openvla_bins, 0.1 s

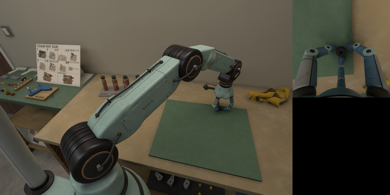R 405 54 903, 10 78 62, 83 -41 38, 36, tips 0 -26 146, 23 13 146, -22 13 147. Base. Camera 664, -9 -78 -62

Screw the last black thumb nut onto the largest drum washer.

128 128 128 128 128 128 51 128 129 128 127 127 128 129 128 128 128 128 128
